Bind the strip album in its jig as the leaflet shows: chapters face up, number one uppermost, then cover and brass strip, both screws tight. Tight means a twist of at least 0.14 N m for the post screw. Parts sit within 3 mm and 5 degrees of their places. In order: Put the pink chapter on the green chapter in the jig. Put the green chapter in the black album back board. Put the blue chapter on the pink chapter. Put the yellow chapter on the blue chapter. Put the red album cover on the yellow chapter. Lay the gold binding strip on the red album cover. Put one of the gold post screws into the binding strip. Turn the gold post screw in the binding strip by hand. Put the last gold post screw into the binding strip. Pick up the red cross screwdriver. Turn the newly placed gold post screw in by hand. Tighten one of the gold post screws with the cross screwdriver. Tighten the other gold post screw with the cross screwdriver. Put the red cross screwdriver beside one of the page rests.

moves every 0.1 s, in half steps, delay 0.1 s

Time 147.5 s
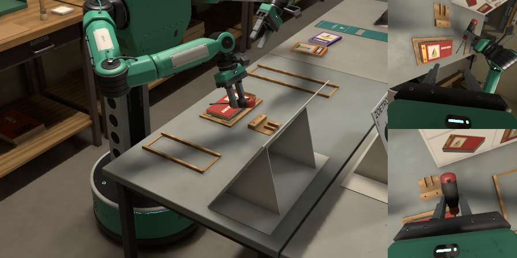C533 R538706596527593474429500429031e439664570 L555672656452570447452428449062e597658774

R481518444512562507500
R483518445513562506500
R483516445515562504500
R483516445515562504500
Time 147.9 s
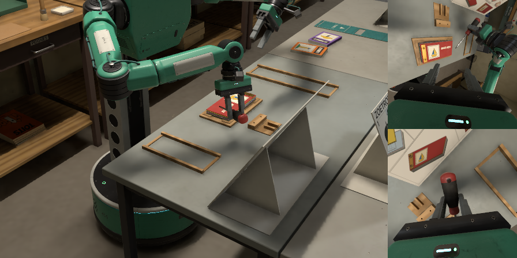C533 R534710584509596475405500468031e440666571 L555672656452570447452428449062e597658774

R484516446514560501500
R486518447516560500500
R486518447515562497500
R489520453514560496500
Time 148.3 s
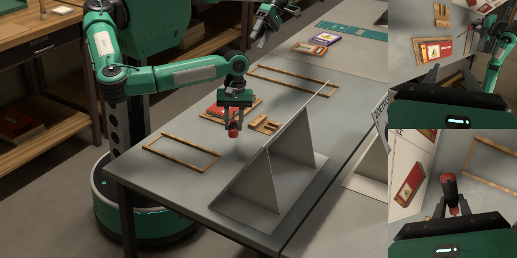C533 R531714572498599484401500513031e440669571 L555672656452570447452428449062e597658774

R491526460514554496500
R493532471510540498500
R495534481504520498500
R498536490
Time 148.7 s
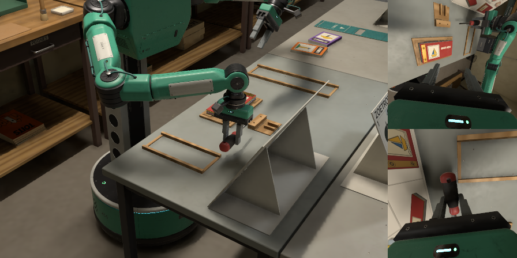C533 R529720563496600495413499550031e438673572 L555672656452570447452428449062e597658774

R498540496
R498536499
R498522499
R497508500
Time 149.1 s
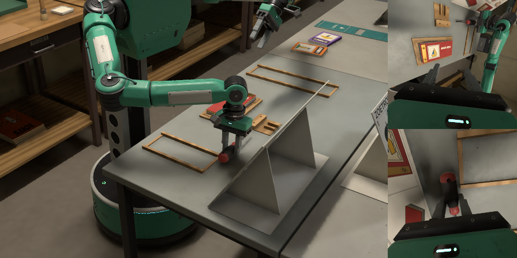C533 R529729562496600495414499551031e438677572 L555672656452570447452428449062e597658774

R499506502
R499506502
hold
hold
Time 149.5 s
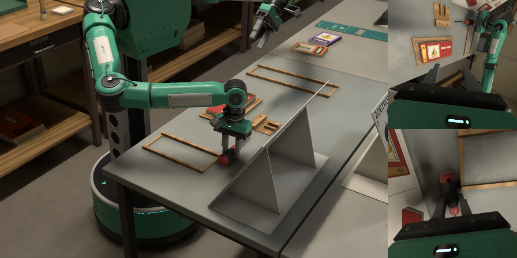C533 R529730562497600495414500551031e438677573 L555672656452570447452428449062e597658774

R499500502500500500523
hold
hold
hold
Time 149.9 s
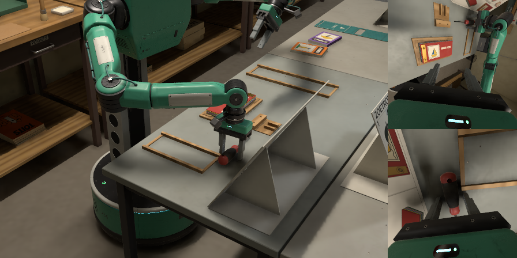C533 R529731562496600495414500551054e438677573 L555672656452570447452428449062e597658774

R496484502
R497458500
R499438502
R499432502
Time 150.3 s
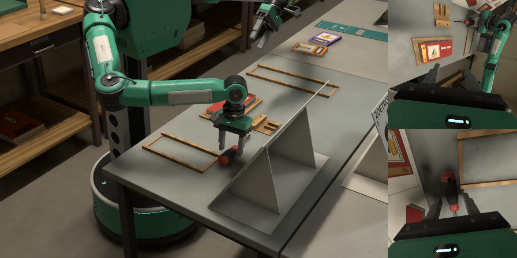C533 R529725562497600495414500551054e438676572 L555672656452570447452428449062e597658774

R499434502
R499432502
R497434503
R497432500
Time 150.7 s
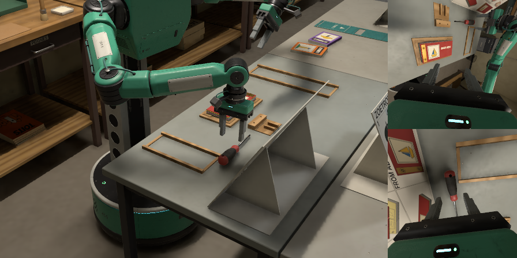C533 R529712562497600495414500551054e439670571 L555672656452570447452428449062e597658774

R497448500
R499474502
R499494502
hold
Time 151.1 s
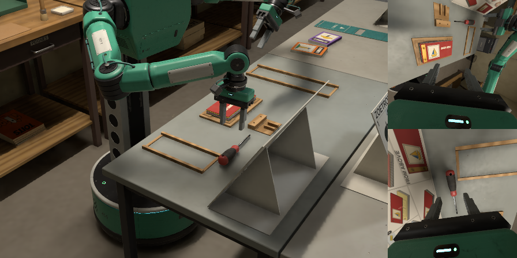C533 R529703562497600495414500551054e439666570 L555672656452570447452428449062e597658774

hold
hold
hold
hold
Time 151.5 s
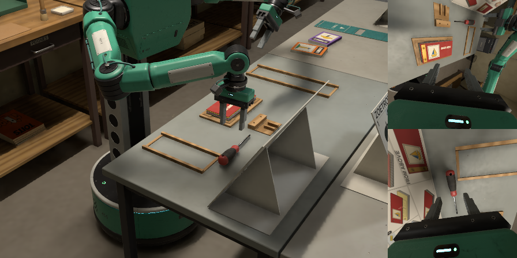C533 R529703562496600495414500551054e439666570 L555672656452570447452428449062e597658774

hold
hold
hold
hold
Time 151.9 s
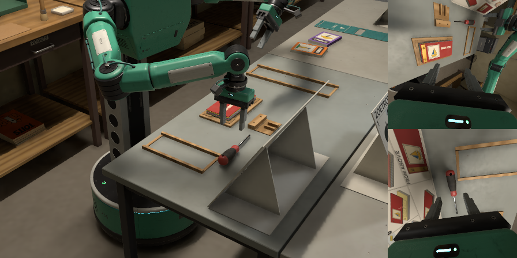C533 R529703562496600495414500551054e439666570 L555672656452570447452428449062e597658774

done
